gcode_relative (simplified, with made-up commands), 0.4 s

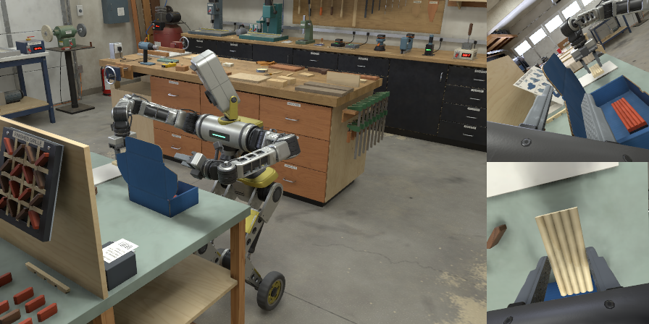R 459 -233 917, 0 0 -100, -100 3 0, 49. L 525 171 1044, 0 -100 -1, -68 0 -74, 40. Base. Camera 1608 1257 1650, -74 -56 -37, -60 80 1

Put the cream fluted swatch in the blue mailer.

T1 G91 G1 X-1.0 Y104.4 Z0.7 A0.2 B0.1 C0.5 S41.0
T2 G91 G1 X11.2 Y-7.8 Z5.8 A-0.4 B20.9 C0.0 S39.5
